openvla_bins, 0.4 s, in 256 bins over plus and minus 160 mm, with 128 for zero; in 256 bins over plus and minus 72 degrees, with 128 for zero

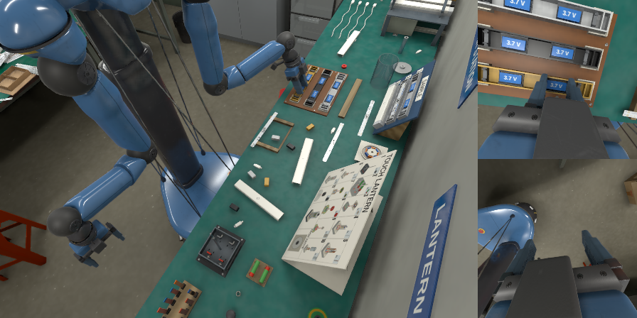R -420 288 882, 10 58 81, -62 67 -41, 94. L 280 -317 1224, 43 64 64, -50 76 -42, 40. Base. Camera 908, -12 -54 -83

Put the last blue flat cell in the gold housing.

128 128 128 128 128 128 255 128 128 128 128 128 128 149 128 128 128
